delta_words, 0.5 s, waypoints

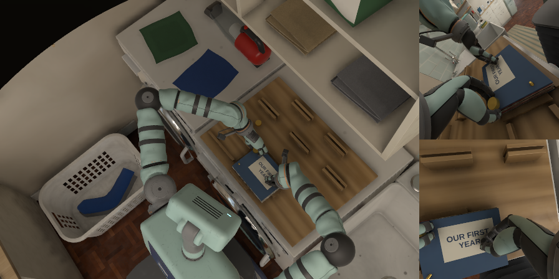R 1 1573 455, -74 62 28, 58 79 -22, 0, tips 13 33 104, 17 42 105, 4 37 103. L -40 1572 573, -1 100 1, -80 -1 61, 26, tips 13 -20 104, 20 -59 105, 6 -60 105. Base. Camera 2485, -12 92 36, 99 13 0

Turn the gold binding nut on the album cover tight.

R down 3 tipaway 0t501503499i500497499m499504501 L near 1 ccw 53 open 1t500501501i500499500m500500500 B500500500
